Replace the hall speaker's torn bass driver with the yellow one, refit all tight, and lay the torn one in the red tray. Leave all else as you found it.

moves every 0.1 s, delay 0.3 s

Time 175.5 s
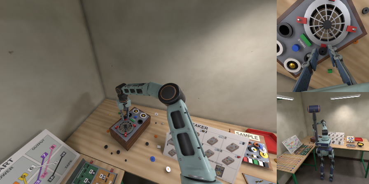C534 R476652383500600500415500447033e540556328 E517535

R500500500500554500500e492494496
R500500500500554500500
R500500500500554500500
R500499500500554500500
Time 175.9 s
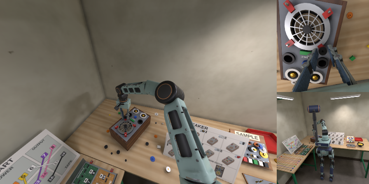C534 R476652383500600500406500533033e537551326 E517535

R500500500500554500500
R500500500500553500500
R500500500500554500500
R500499501500554500500
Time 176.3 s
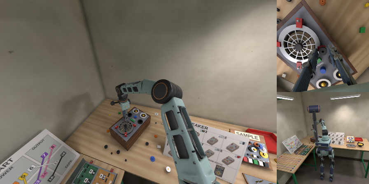C534 R476651383500600500459500591033e532548324 E517535

R500499500500553500500
R500500499500554500500
R500500500500554500500
R500500500500554501500
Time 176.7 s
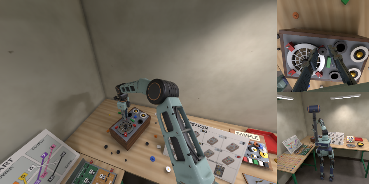C534 R476651383500600500539500592033e527545321 E517535

R500500500500553501500
R500500500500553500500e491497496
R500500500500553500500
R500500500500554500500
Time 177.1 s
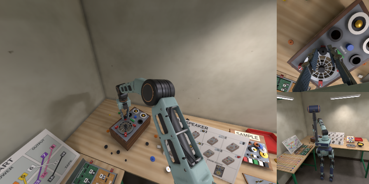C534 R476651383500600500590500544033e522543318 E517535

R500500500500554500500
R500500500500554500500
R500500500500553500500
R500500500500554500500
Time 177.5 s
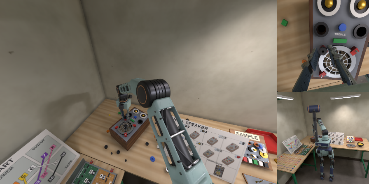C534 R476652383500600500594500466033e517542316 E517535

R500500500500553500500
R500500500500553500500
R500500500500554500500
R500500499500554500500
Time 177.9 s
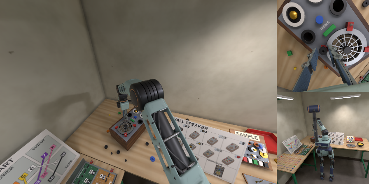C534 R476652383500600500530500405033e511542313 E517535

R500500500500554500500
R500500500500553500500
R500500500500549500500
R500500500500532500500
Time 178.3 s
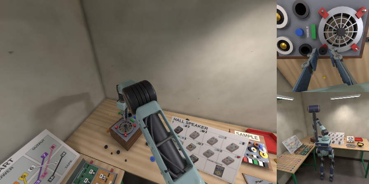C534 R476652383500600500460500408033e506542310 E517535

hold
hold
hold
R500500500500500500480
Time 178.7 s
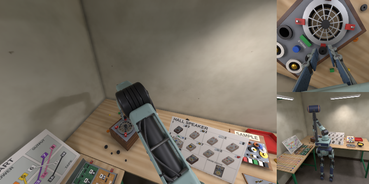C534 R476652383500600500411500454033e501544308 E517535

hold
hold
hold
hold
hold
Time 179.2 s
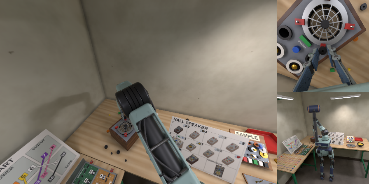C534 R476652383500600500411500454024e501544308 E517535

R500500499500487500500
R500500499500466500500
R500500500500452500500
R500500500500446500500
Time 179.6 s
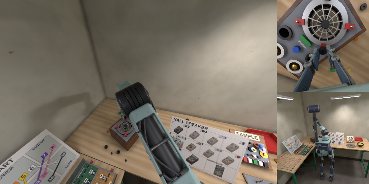C534 R476652383500600500411500454023e501544308 E517535

R500500500500446500500
R500500500501446500500
R500500500501447500500
R500500500500446500500
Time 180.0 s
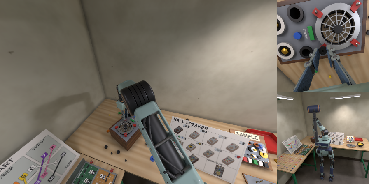C534 R476652383500600500447500415023e505543310 E517535

R500499500500446500500
R500499501501445500500
R500499501500446500500
R500499501500447500500e516502508
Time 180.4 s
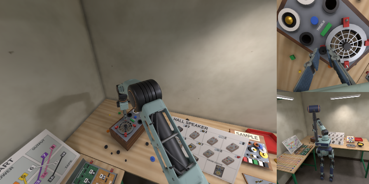C534 R476652383500600500525500403023e511542313 E517535

R500499501500446500500
R500499501500446500500
R500499501500446500500
R500499501500446500500
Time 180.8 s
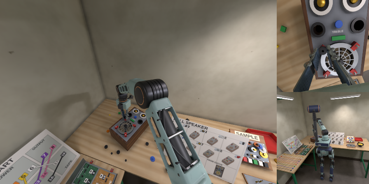C534 R476652382500600500588500452023e517542315 E517535

R499499501500447500500
R499499501500447500500
R499499501500446500500
R499499501500446500500
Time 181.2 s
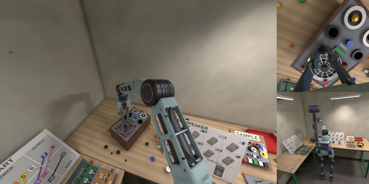C534 R476651382500600500591500541023e522543318 E517535

R499499501500446500500
R499499501500446500500
R499499500500446501500
R499499500500446501500
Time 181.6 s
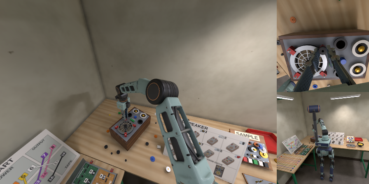C534 R476651382500600500543500590023e527545321 E517535

R499499500500447500500e513509507
R499499500500446500500
R499499500500446500500
R499499500500446500500
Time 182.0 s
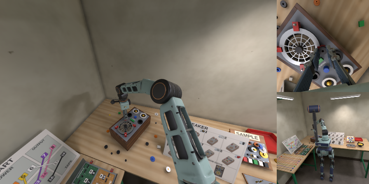C534 R476651383500600500455500589023e532548323 E517535

R499499500499446500500
R499499500499446500500
R499499499500446500500
R500500499500445500500
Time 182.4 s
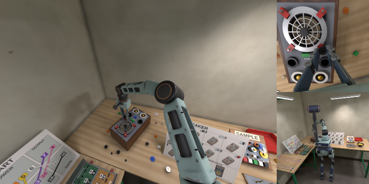C534 R476651383500600500404500529023e537551326 E517535

R500501499500457500500
R499500499499480501500
R500500500
hold
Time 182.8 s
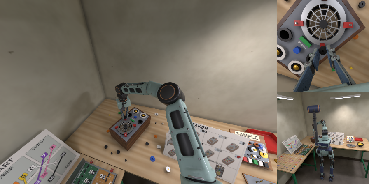C534 R476651383500600501414501449023e540555328 E517535

hold
R500492498500505500500
R498484495500512500500
R494484486500526500500e498483492
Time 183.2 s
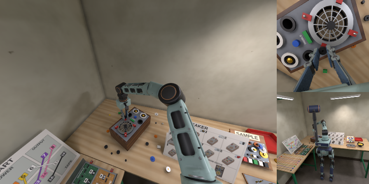C534 R476650383500600500424500435023e541556328 E517535

R490489477500540499500e496481490
R488494472500547499500
R487497471500548500500
R487499470499548500500
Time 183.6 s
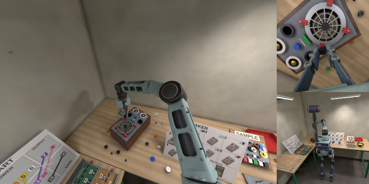C534 R474646380499600500412499452023e540551326 E517535

R487500471499549500500
R487500471500548500500
R487499470500548500500
R488499471500548500500
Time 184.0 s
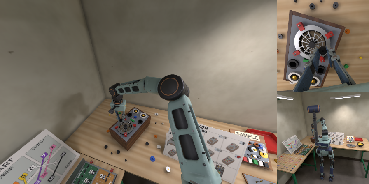C534 R469644367500600500402500521023e537542320 E517535

R488500471499548500500
R487500471499548500500
R487501471500549500500
R488506473500547500500
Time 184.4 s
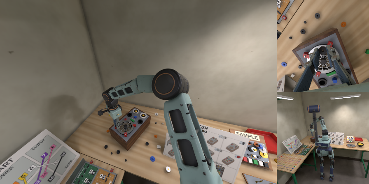C534 R464644354500600501441500581023e529533312 E517535

R489513475500548501500
R492521481500548501500
R495527488500548500500
R497530495499548500500
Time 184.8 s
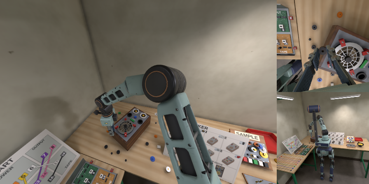C534 R459645342500600500509500600023e521527304 E517535

R499532499500548500500
R500532500500548501500
R499531499500547501500
R500532500500543500500
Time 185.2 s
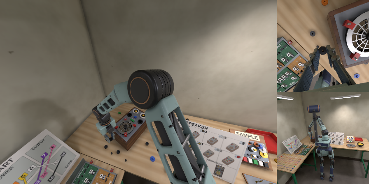C534 R456656336500600500573500568023e512528301 E517535

R500532501501537500500
R500531500501522500500
R500529500500508500500
R500523500
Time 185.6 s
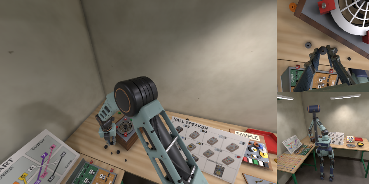C534 R456669336500600499599500513023e502535301 E517535

R500515500
R500508500
hold
hold
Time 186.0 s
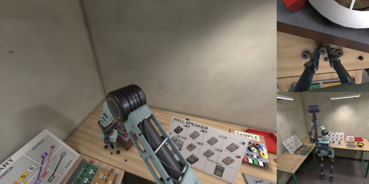C534 R456682336500600499599500485023e496542303 E517535

R500502500501500500510
R500502500501500500505
hold
hold
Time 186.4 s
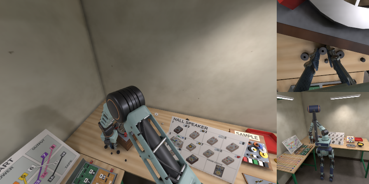C534 R456684336500600499599500485023e496543304 E517535

R500494500
R500484500
R500472500500491500500
R500463500500477500500
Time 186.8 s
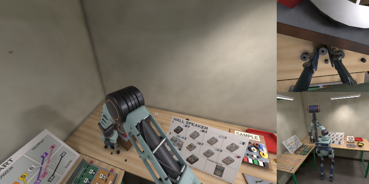C534 R456685336500600500599500485028e495543303 E517535

R500456500499465500500
R500451500499456500500
R501449503500452500500
R501450507500452499500
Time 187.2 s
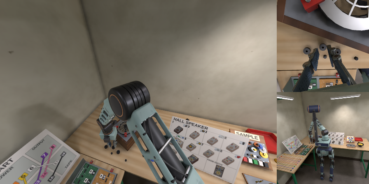C534 R456674336500600501600500501028e500536301 E517535

R501459518500453499500
R503474534499453499500
R504488543499455499500
R504497544499458500500
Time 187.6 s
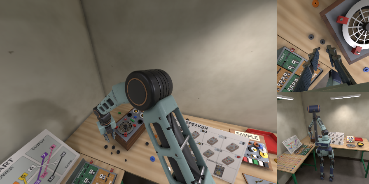C534 R456652337500600501576500565028e513526299 E517535

R503504536500464500500e510524526
R503509527501471500500
R501509516501481500500
R500505506500492500500
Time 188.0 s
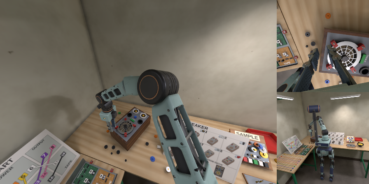C534 R458645353500600499519500598028e520532308 E517535

R500501501500498500500
hold
hold
R500509499500501500500
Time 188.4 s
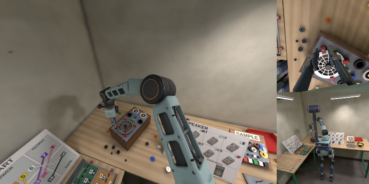C534 R458647361500600500489501599028e521538315 E517535

R500517499
R499520499500501500500
R499516500
R500509499
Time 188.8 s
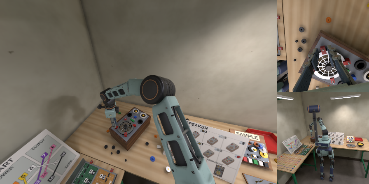C534 R458650361500600499489501599028e521539315 E517535

R500503500
hold
hold
R500500500500500500484
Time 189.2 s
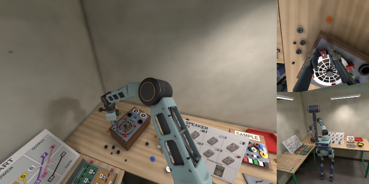C534 R458655361500600500490500599028e520542317 E517535

hold
hold
hold
R500496500
R500489500500500500494
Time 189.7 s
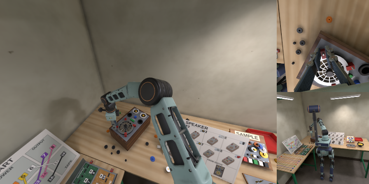C534 R458655361500600500490500599015e520542317 E517535

R500483500
R500478500
R500481500
R500490500
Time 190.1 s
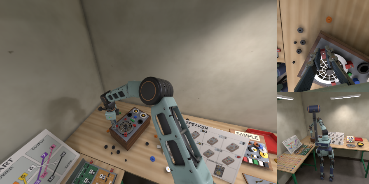C534 R458652361500600500490500599015e520541316 E517535

hold
hold
hold
R496493493500497500500
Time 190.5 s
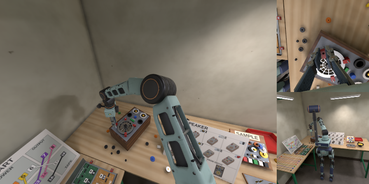C534 R458646361500600500489500599015e521538314 E517535

R491487485500492500500
R483490473501485500500
R477500464500479500500
R478516465500476500500
R482531471499475500500
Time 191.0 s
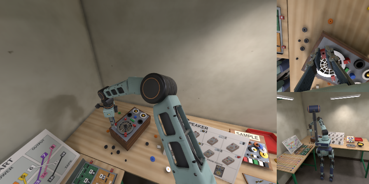C534 R456643358500600500484500599015e521536312 E517535

R490544484499474500500
R496551494500473501500
R500551499500476501500
R501547500500480500500
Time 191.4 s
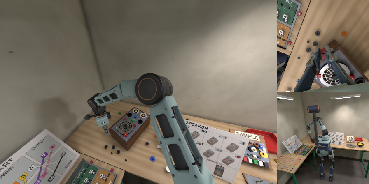C534 R448647345500600500456500590015e517536311 E517535

R500541501501488500500
R500533501
R500523500
R500516500
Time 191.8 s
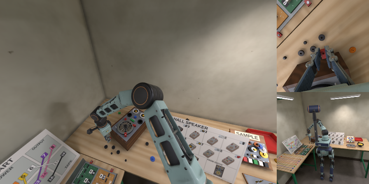C534 R447669342500600499426501567015e513549318 E517535

R500508500
hold
hold
R500501500500500500512
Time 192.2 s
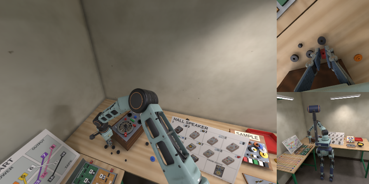C534 R447682342500600500421500562015e510555320 E517535

hold
hold
hold
R500498500
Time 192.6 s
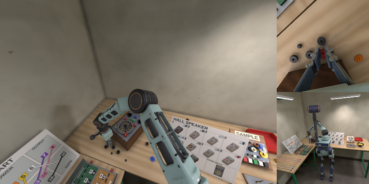C534 R447683342500600500421500562017e510556320 E517535

R500489500
R500478500500503500500
R500467500500518500500
R500459500499534500500e507473488
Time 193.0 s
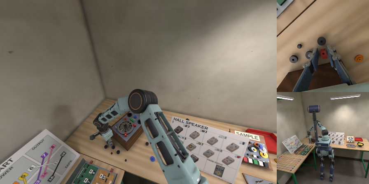C534 R447683342500600500421500562027e510556320 E517535

R500456499499543500500
R501454500500548500500
R504455500500549500500
R510457500499549500500
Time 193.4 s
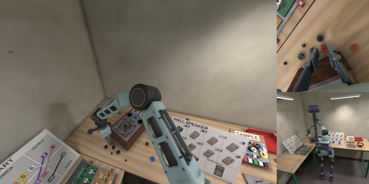C534 R447670342500600500440500580027e512547317 E517535

R522467500499549500500
R535479501500549500500
R543490502500549500500
R545497502499548500500
